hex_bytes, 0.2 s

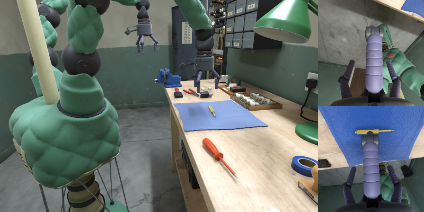R 192 217 790, 1 100 1, 45 0 -89, 102. L -77 56 1049, 0 100 0, 75 0 -66, 102. Camera 331, -2 34 94, 100 5 0

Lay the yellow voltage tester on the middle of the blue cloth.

800800800800800800000800800800800800800000
